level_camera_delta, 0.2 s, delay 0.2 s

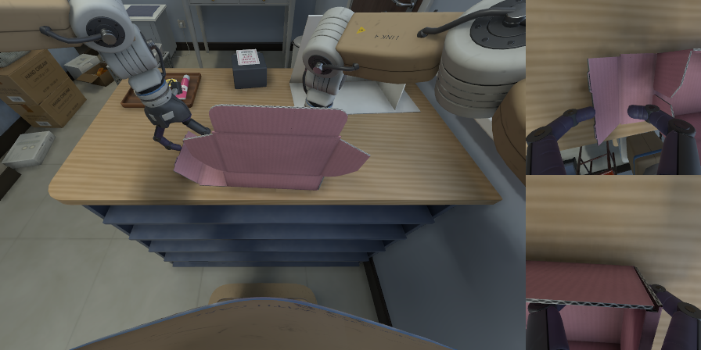R 118 451 394, -3 100 0, 100 3 -5, 47, tips 0 -30 130, 0 34 131. L -182 396 362, 17 99 -1, 98 -17 -5, 42, tips 0 27 130, 0 -32 132. Base. Head 0 54. Camera 1311, 0 82 58, 100 0 0

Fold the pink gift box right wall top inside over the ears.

R500504499500500499485t500498502i500493499 L496487501499501487488t500500500i500510498 B500500500
